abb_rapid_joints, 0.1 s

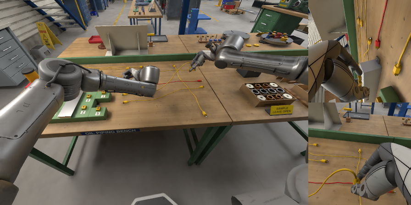R joints 66 77 -69 103 68 -38 76, 746 -332 161, 12 50 -86, 97 -24 0, 2, tips 16 38 135, 17 63 136, 7 49 67, -11 47 60. L joints 88 19 -100 79 40 -103 58, 744 83 97, 6 85 -52, -100 7 0, 16, tips 15 -28 135, 16 -73 135, 7 -47 80, -11 -44 72. Torso joints 690. Base. Head -9 46. Camera 137 -15 540, 68 -10 -72, -15 -99 0
T_ROB_R: MoveAbsJ [65.7,76.8,-69.1,102.5,68.2,-38.1,76.5], vmax, fine, tool0;
T_ROB_R: g_MoveTo 2.2;
T_ROB_R: Set_thumb [16.3,37.6,135.0];
T_ROB_R: Set_index [16.9,62.7,136.0];
T_ROB_R: Set_middle [7.3,49.2,67.5];
T_ROB_R: Set_ring [-10.8,46.7,60.4];
T_ROB_L: MoveAbsJ [87.7,18.8,-100.2,78.9,40.2,-102.9,58.3], vmax, fine, tool0;
T_ROB_L: g_MoveTo 16.1;
T_ROB_L: Set_thumb [14.7,-27.7,134.8];
T_ROB_L: Set_index [16.4,-73.0,135.4];
T_ROB_L: Set_middle [6.6,-47.0,80.0];
T_ROB_L: Set_ring [-10.6,-43.7,71.5];
Set_torso [690.1];
Set_base [0.0,0.0,0.0];
Set_head [-8.7,45.9];

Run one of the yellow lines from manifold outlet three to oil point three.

T_ROB_R: MoveAbsJ [65.3,75.7,-69.1,103.1,65.7,-38.5,78.8], vmax, fine, tool0;
T_ROB_R: g_MoveTo 0.0;
T_ROB_R: Set_thumb [18.3,57.4,128.6];
T_ROB_R: Set_index [20.9,43.5,128.9];
T_ROB_R: Set_middle [7.3,49.2,67.6];
T_ROB_R: Set_ring [-10.7,45.9,60.2];
T_ROB_L: MoveAbsJ [87.2,16.2,-101.6,76.5,40.4,-101.9,59.6], vmax, fine, tool0;
T_ROB_L: g_MoveTo 15.9;
T_ROB_L: Set_thumb [14.8,-27.6,134.8];
T_ROB_L: Set_index [16.5,-72.8,135.1];
T_ROB_L: Set_middle [6.5,-46.9,80.8];
T_ROB_L: Set_ring [-11.3,-43.7,71.2];
Set_base [0.2,0.2,0.0];
